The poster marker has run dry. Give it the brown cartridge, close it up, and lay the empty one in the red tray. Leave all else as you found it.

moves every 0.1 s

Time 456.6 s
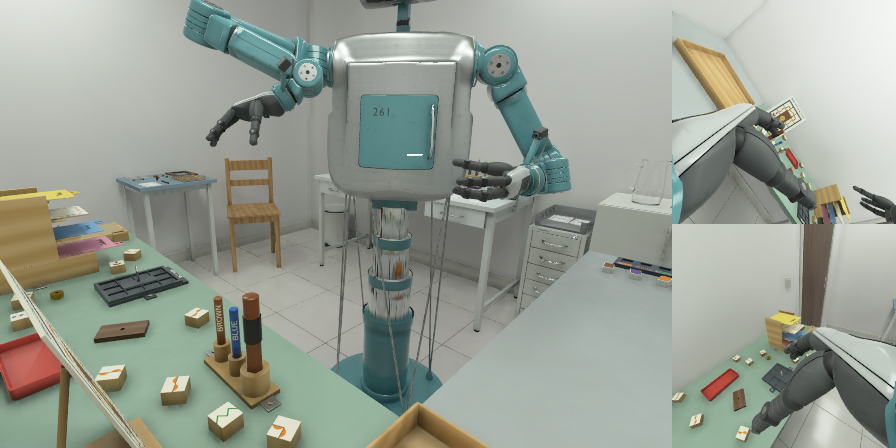C516 R445513459468572438411500546096t515488623i521606624m504606625e424450496 L559526428403488519522477595096t515512623i524395624m506394625e643533507

hold
hold
Li501500500
Li502500500m501500500
Lm502500500
hold
hold
Li501500500
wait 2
B503498498
B510494492
B520488484
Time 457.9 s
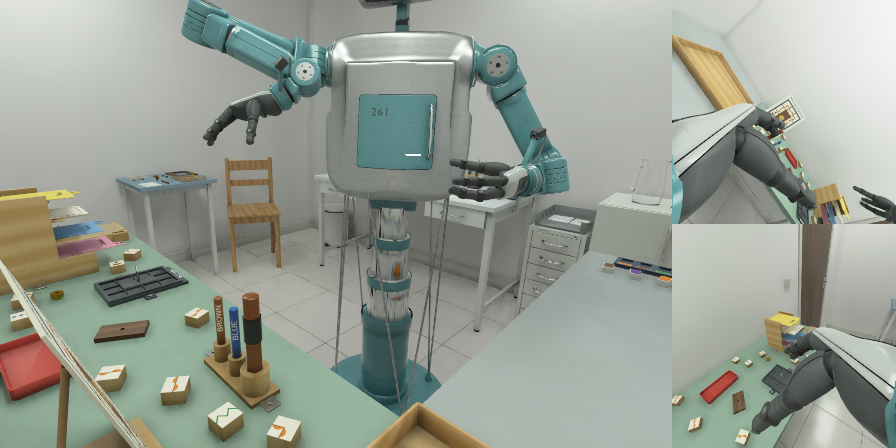C516 R442513458467572439412500548096t515488623i521606624m504606625e422450495 L556526426403488521523477594096t515512623i524395624m506394625e641533505

B531482476
B539476469
B545472464
B549469460
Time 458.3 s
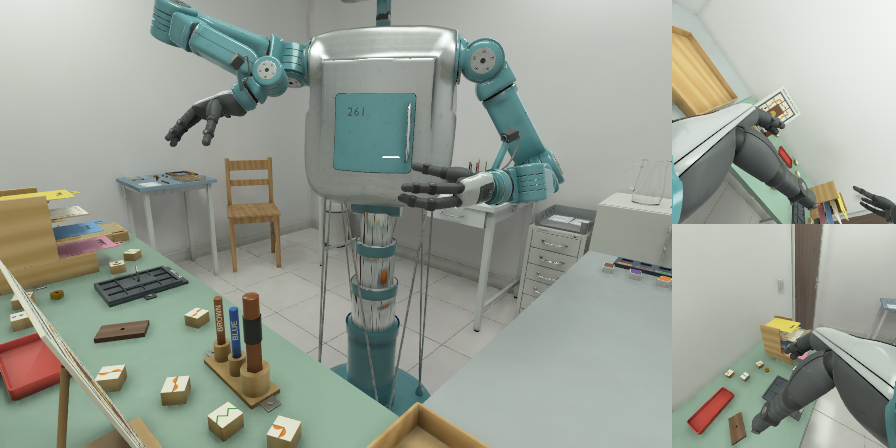C516 R419513453461572443417500556096t515488623i521606624m504606625e406450493 L530526409406488531533477592096t515512623i524395624m506394625e625533482

B552467458
B553466457
B552467458
B549469461
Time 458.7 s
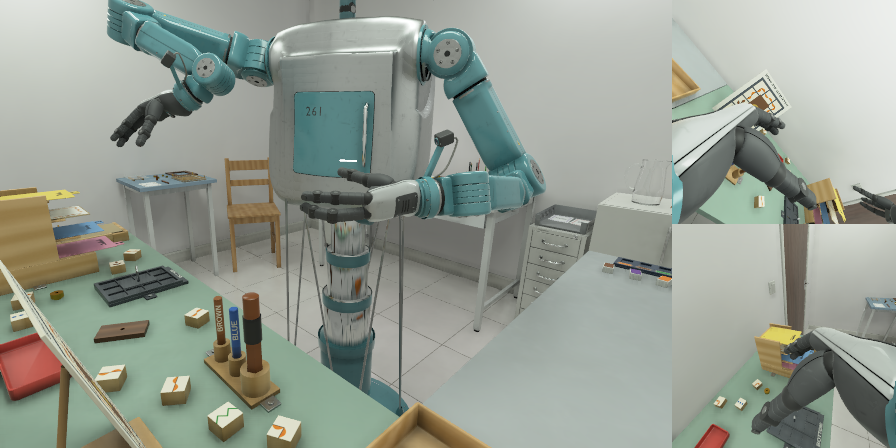C516 R390513450454572448426500567096t515488623i521606624m504606625e382450491 L493526392411488543545477586096t515512623i524395624m506394625e598533451

B544472465
B537476469
B529482476
B521488483
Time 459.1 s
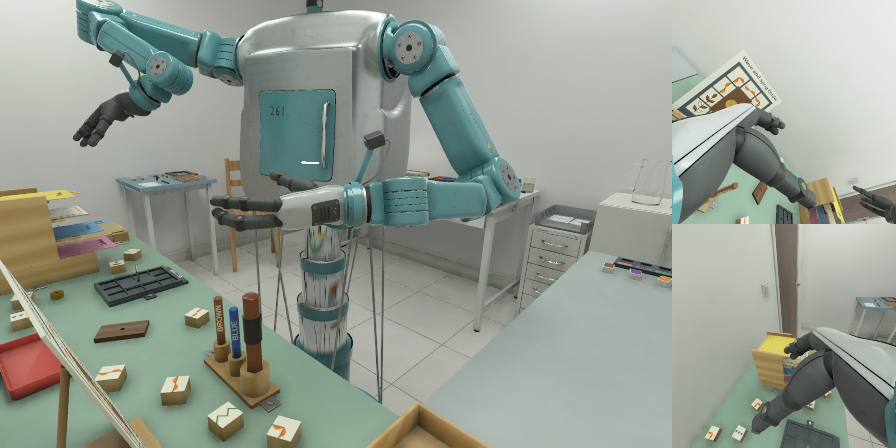C516 R370513451449572453432500573096t515488623i521606624m504606625e365450493 L468526384415488551552477582096t515512623i524395624m506394625e575533432

B511494491
hold
hold
B500500500
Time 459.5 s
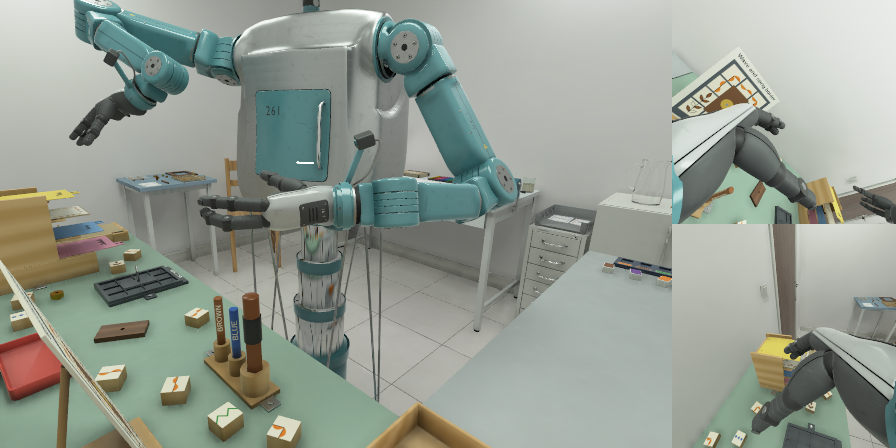C516 R369513451449572453433500574096t515488623i521606624m504606625e362450493 L467526384415488552553477582096t515512623i524395624m506394625e572533429

R501502500501500499500
R502508499502500496500
R508514499503499493500
R514520500505499489500
